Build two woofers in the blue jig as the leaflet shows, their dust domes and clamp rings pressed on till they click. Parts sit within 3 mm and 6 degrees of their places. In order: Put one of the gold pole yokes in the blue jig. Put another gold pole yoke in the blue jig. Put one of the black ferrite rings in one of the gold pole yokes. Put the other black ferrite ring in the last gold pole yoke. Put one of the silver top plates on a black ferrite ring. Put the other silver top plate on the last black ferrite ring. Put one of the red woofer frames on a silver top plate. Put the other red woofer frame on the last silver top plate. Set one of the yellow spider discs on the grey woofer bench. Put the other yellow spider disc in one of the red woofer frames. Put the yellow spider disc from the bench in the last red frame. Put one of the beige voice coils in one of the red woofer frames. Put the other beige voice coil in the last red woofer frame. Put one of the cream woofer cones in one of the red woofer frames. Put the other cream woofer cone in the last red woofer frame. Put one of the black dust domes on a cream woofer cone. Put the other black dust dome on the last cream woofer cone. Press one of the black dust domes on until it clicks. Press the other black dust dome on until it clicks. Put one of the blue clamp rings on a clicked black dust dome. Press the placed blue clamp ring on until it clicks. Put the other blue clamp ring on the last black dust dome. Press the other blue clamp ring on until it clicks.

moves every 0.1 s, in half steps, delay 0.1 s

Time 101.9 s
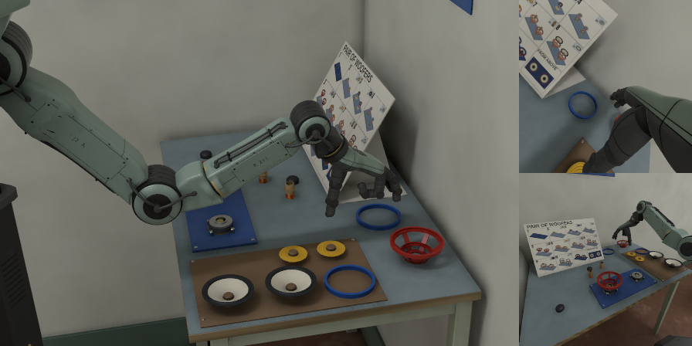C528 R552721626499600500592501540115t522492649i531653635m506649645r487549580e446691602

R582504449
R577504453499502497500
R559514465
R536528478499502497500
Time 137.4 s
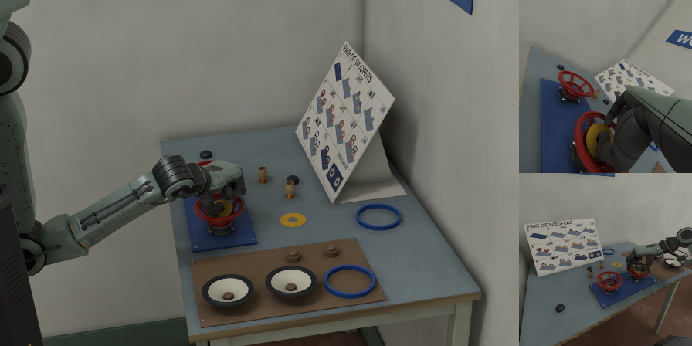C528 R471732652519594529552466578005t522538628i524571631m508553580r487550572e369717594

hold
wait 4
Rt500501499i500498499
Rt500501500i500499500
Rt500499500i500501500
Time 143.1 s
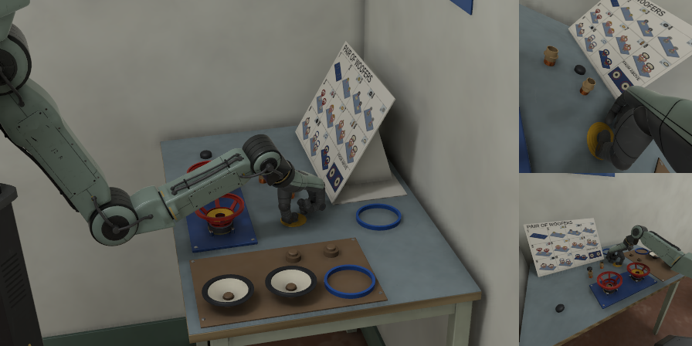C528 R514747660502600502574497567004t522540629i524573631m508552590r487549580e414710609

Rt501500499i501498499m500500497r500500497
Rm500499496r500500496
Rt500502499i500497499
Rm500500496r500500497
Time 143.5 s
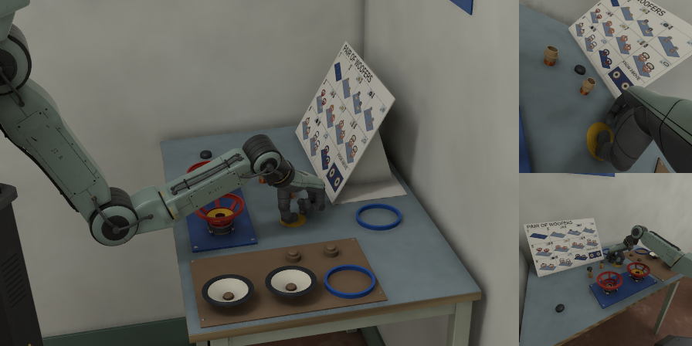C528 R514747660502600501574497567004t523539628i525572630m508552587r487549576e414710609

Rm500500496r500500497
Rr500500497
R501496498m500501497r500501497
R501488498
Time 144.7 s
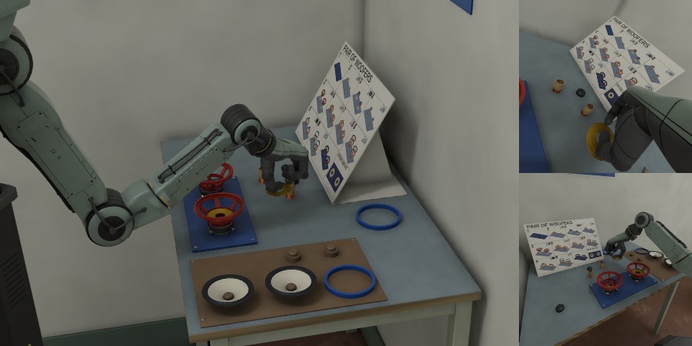C528 R502728669508599507573489568004t522539628i524572630m508553582r487550572e406713609

R413482555511496491500t500503499m500500499
R413484555511496491500r500500499
R413484555512498489500
R413482555512498489500
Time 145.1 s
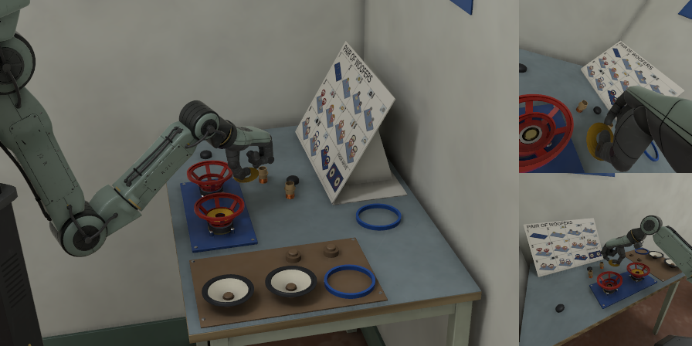C528 R483723681516597515570477568004t522539628i524572630m508553581r487550572e391716606

R418488551509496489500
R429500546508496491500
R450518532508498496500
R476538515
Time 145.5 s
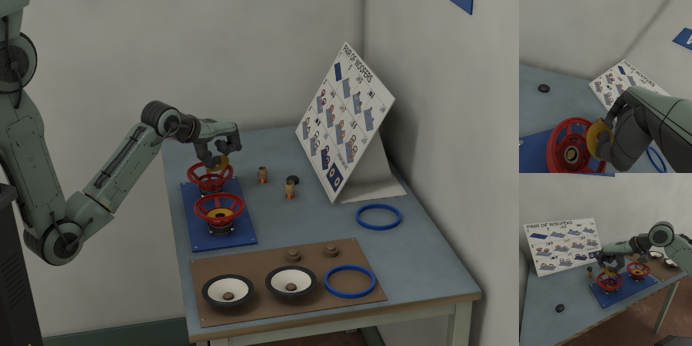C528 R466722693524594522567467567004t522539628i524572630m508553581r487550572e382717601

R495542504t500502499
R500530500
R501514498m500500501r500500501
R500506500
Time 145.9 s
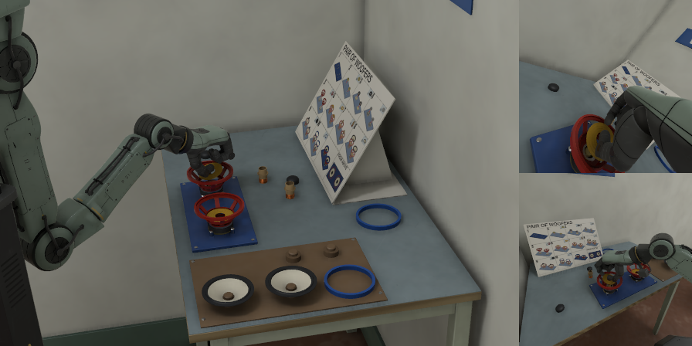C528 R465729694524594523567467567004t522539628i524572630m508553581r487550572e379718599

R500502500
hold
hold
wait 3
R500510500
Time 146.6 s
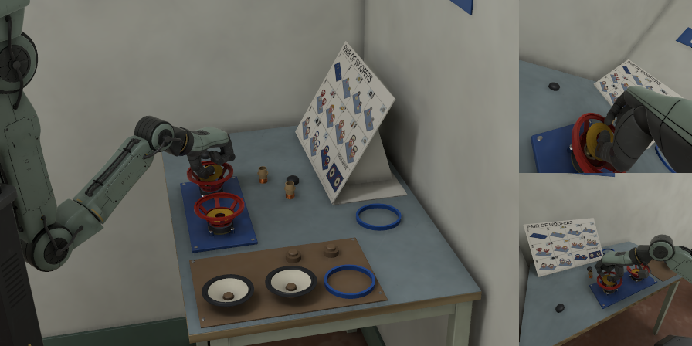C528 R465729694524594523567467567004t522539628i524572630m508553582r487550572e379718599

R499520497
R498516496
R495508497
hold
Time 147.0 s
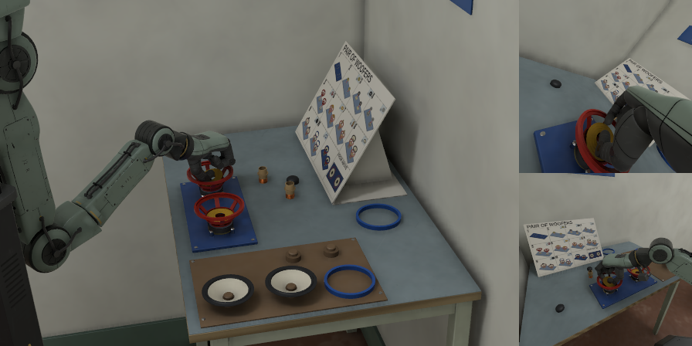C528 R464732693524594523567467567004t522539628i524572630m508553582r487550572e378718597

R500500500
hold
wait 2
Rt500501500i500499500
Rt500500499i500499500
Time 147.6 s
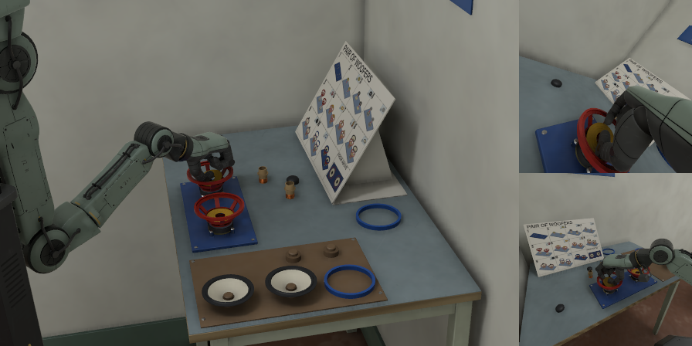C528 R464733693524594523567467567004t522539628i524572631m508553582r487550572e378718597

Rt500499500i500501500
hold
Rt500498500i500502500
Rt500499500i500502500m500500504r500499503
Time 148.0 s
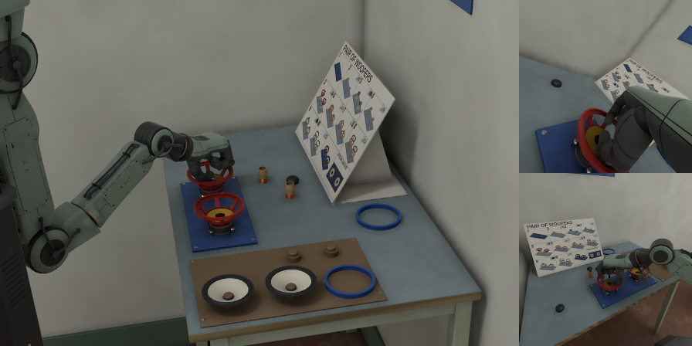C528 R464733693524594523567467567006t522538628i524573631m508553582r487550572e378718597

Rm500500506r500499505
Rm500500506r500499505
Rm500500504r500500504
hold
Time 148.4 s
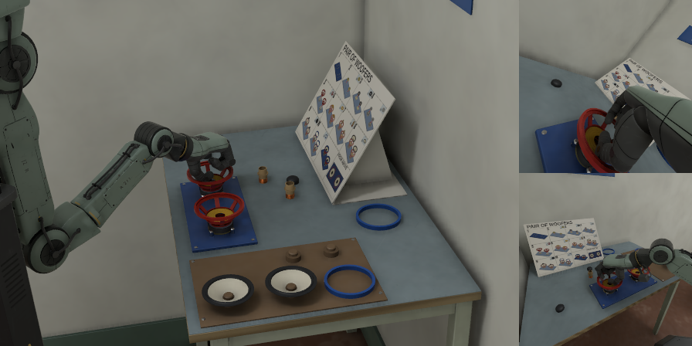C528 R464733693524594523567467567007t522537628i524575631m508552589r487548579e378718597

hold
R500482500r500500501
R500462500
R500444500
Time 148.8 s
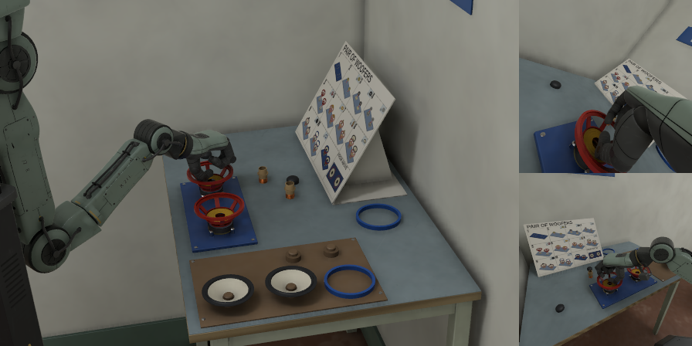C528 R464728693524594524567466567007t522537628i524575631m508552589r487549580e379718598

R500438500
R500448500m500500501
R500464500
R500482500
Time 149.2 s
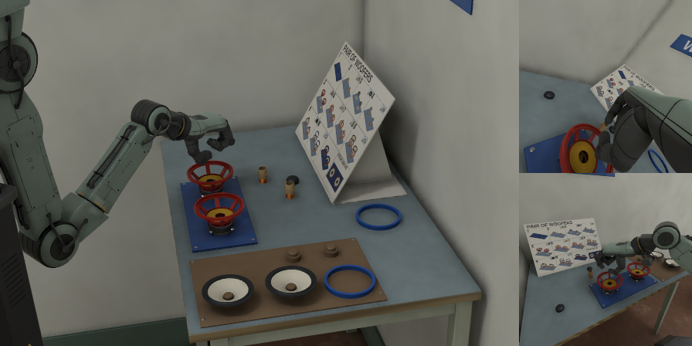C528 R464717693524594524567467567007t522537628i524575631m508552590r487549580e383717602

R500494500
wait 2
Rt500499502i499502503
Rt501492510i499512512m499501511
Rt500475519i500529519m498514538
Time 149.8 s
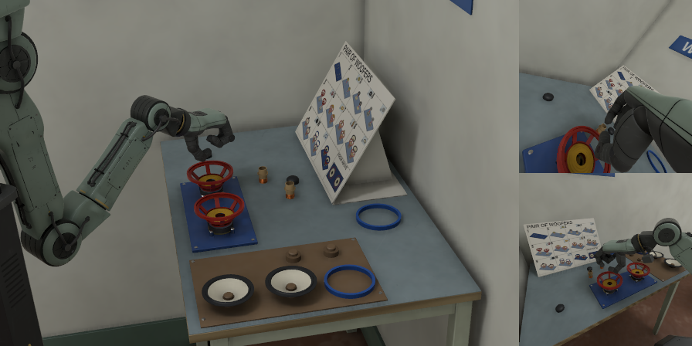C528 R464717693524594523567467567012t522535632i523579636m508552593r487549580e383717602

Rt501463518i504541515m499548555
Rt498463509i507535505m501563545
Rt498475500i507518498m502555520
Rt497487498i504507499m502530503
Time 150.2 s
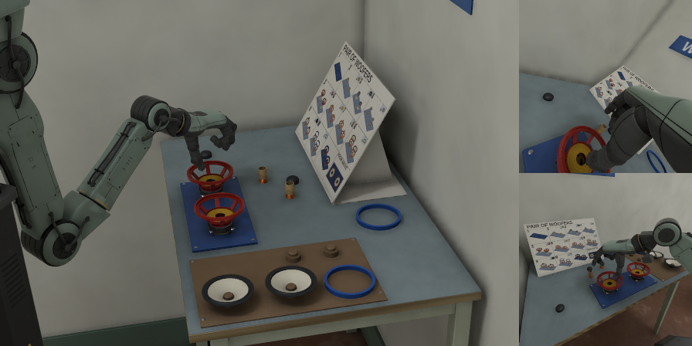C528 R464717693524594523567467567099t522495650i528622650m507605650r487549580e383717602

Ri502503499m501513499
hold
Rm500502500
R511500505498500503500t500508501i500493501m500496500
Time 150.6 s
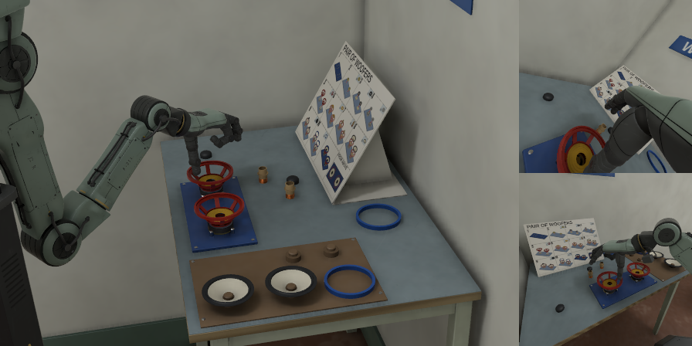C528 R464717693524594523567467567115t519487647i531626649m509625650r487549580e383717602

R533500515493500507500t500512501i500490501m500492500
R557502526488500511500t500513501i500488500m500489500
R575502535485500516500t500511500i500490500m500489500
R583502541483500518500t500511500i500490500m500489500
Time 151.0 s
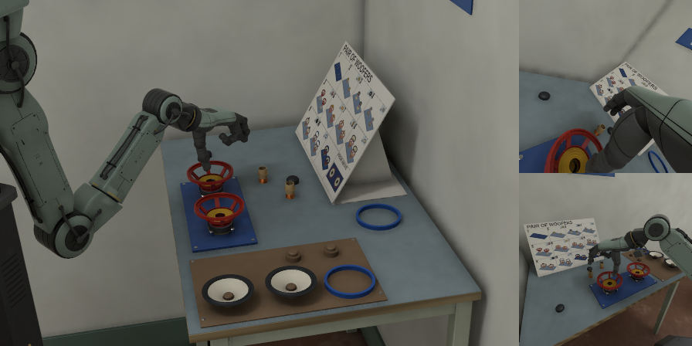C528 R473717697517597517569476569095t520500649i531613650m508616650r487549580e396714614

R584500539482500517500t500511500i500490500m500489500
R576506533483500515500t500511500i500489500m500489500
R556524525489500509500t500511500i500489500m500489500
R531540515494500506500t500510500i500489500m500489500
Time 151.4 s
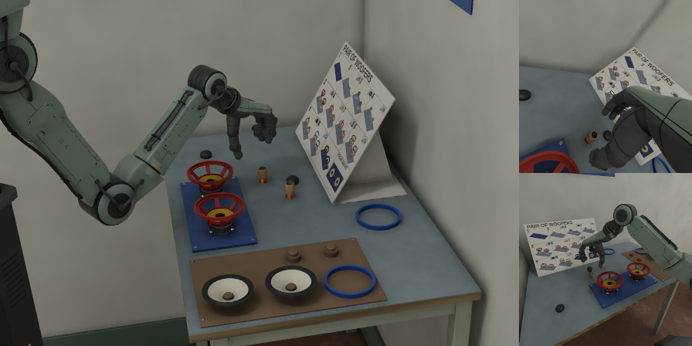C528 R491720705503600503570495571065t519515649i531598650m508600650r487549580e414705628

R511544505t500509500i500489500m500489500
R502540501t500509500i500489500m500490500
R498528499t500509500i500489500m500490500
R498516499t500508500i500495500m500495500
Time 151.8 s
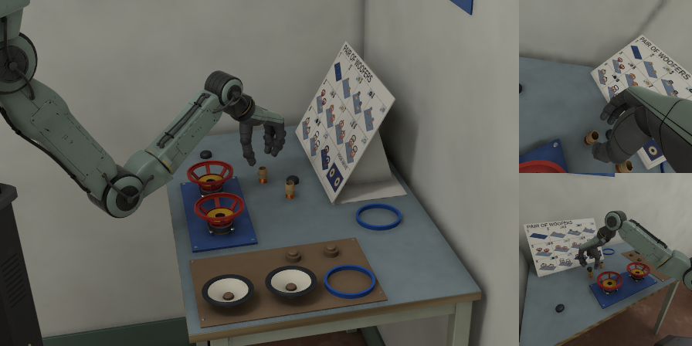C528 R492728705502600502571497571039t519527649i531584650m508586650r487549580e413706627

Rt500503500i500496500m500495500
Rt500499500i500499500m500499500
Rt500502499i500497499m500497499r500500499
Rt500501500i500499500m500499500r500499500
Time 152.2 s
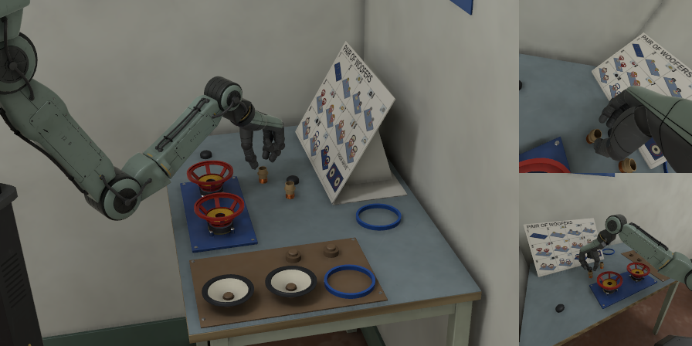C528 R492729705503600503571496571031t519531649i531580650m508581650r487548580e413706627

Rr500499500
Rt500503500i500498500m500499500r500500499
Rt500501500i500501500r500501500
Rt500501500i500501500m500499500
Rr500500501
hold
R500506500
R500522500
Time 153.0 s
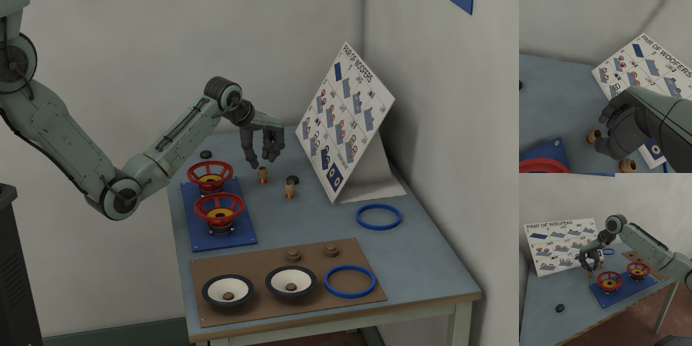C528 R492730705503600503571496571029t520532649i531580650m508580650r487548580e412706627

R500532500
R500526500
R500516500
R498508499
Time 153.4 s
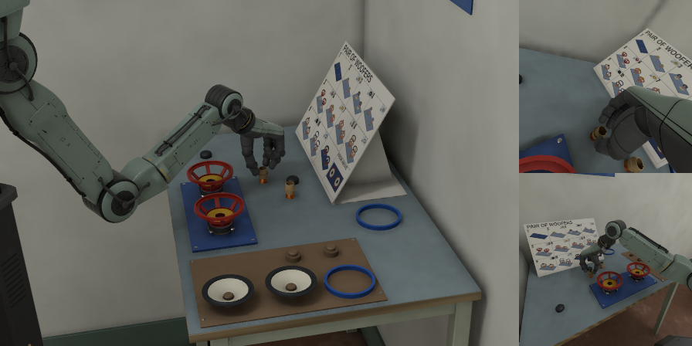C528 R492735705503600502571496571029t520532649i531580650m508580650r487548580e411707626

hold
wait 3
Rt500503500i500497500m500497500
Rt500505500i500495500m500495500
Rt500505500i500495500m500495500
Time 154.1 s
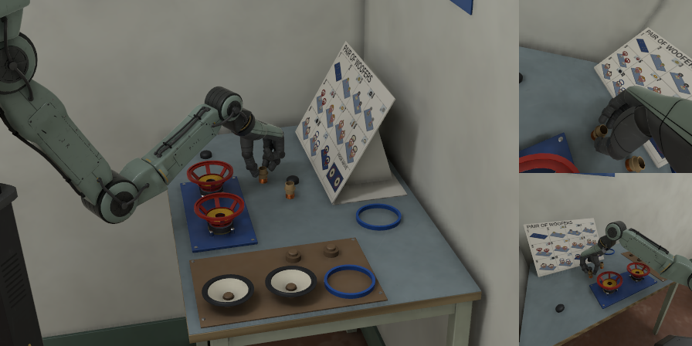C528 R492735705503600503571496571022t520536649i531576650m508577650r487548580e411707626

Rt500504500i500495500m500495500
Rt500504500i500495500m500495500
Rt500504500i500495500m500495500
Rt500499500i500499500m500495500
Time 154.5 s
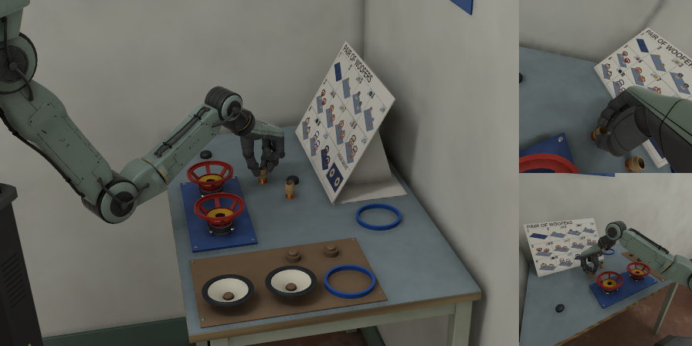C528 R492735705503600503571496571015t520538649i531572650m508572650r487548580e411707626

Rt500503499i499498499m500499499
Rt501508498i499497499m500499499r500500497
Rr500500496
Rm500498499
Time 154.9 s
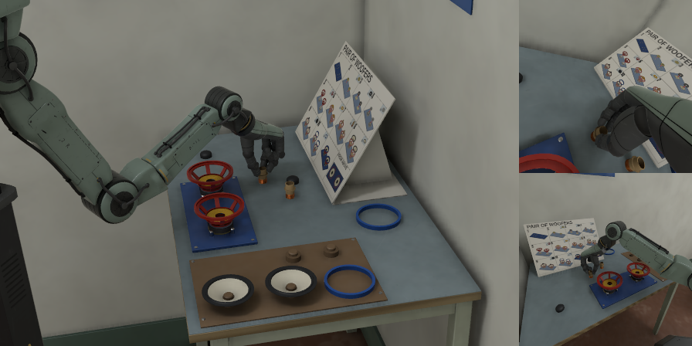C528 R492735705503600503571496571014t520539649i531572650m508572650r487548577e411707626

Ri499496499m500497499r500500496
hold
Rt500507498r500500497
Rr500501497
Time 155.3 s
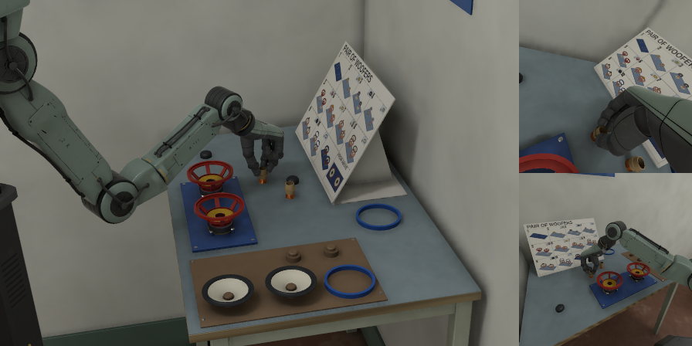C528 R492735705503600503571496571014t520539649i530572650m509572650r487548573e411707626

R500496500i500495498r500501497
R500486500r500501497
R500470500m499496498r500501497
R500446500t501508498i499496499
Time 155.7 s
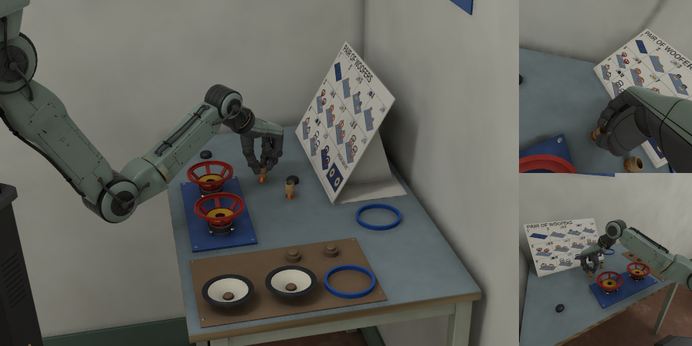C528 R492732705503600503571496571014t519539649i531572650m508572650r487550569e412706626

R494426498r500501498
R478418490t501509498r500502499
R455428477i499495499
R429454465
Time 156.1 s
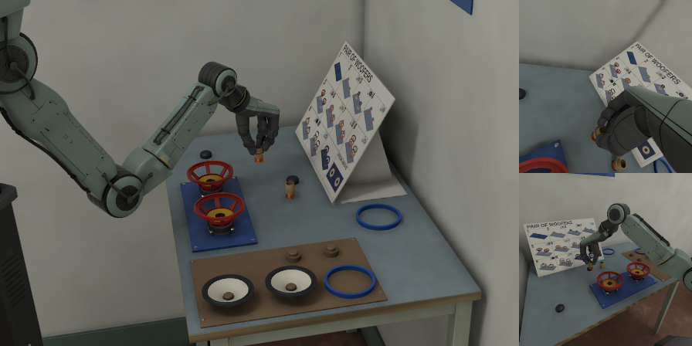C528 R487716703503600503571496571013t519539649i531572650m508571649r487552568e413705628

R414478460
R409490457
R412496456
R420508462
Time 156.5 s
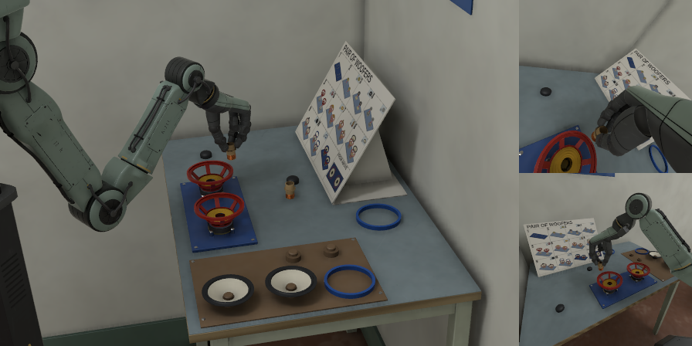C528 R468712694504600503571495571013t519539649i531572650m508571649r487552568e401711620

R438522471
R467538485
R491542496
R500532500
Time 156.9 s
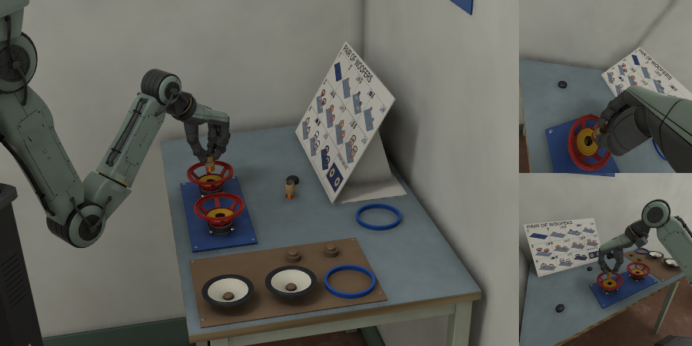C528 R460720690503600503571496571013t519539649i531572650m508571649r487552568e393715613

R500518500
hold
hold
hold
